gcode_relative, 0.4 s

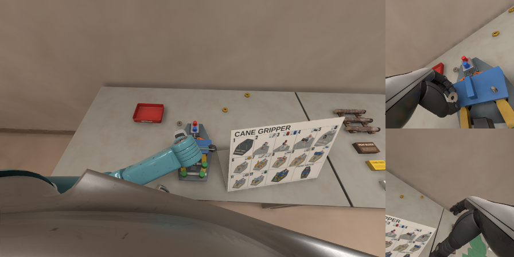R 426 -362 1298, 0 0 -100, 100 0 0, 96, tips 15 -12 123, 21 106 124, 4 106 125. L 352 125 874, 0 0 -100, -80 -60 0, 22, tips 16 -27 125, 25 -64 125, 6 -64 125. Base. Head 15 57. Camera 111 18 1427, 52 14 -84, 26 -97 0

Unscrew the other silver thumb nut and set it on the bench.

T2 G91 G1 X-0.4 Y0.1 Z1.4 A0.0 B0.1 C-7.7 S21.0
T2 M100 (thumb) -2.3 21.5 6.2
T2 M100 (index) 2.6 -10.1 2.9
T2 M100 (middle) 0.6 -10.9 4.1
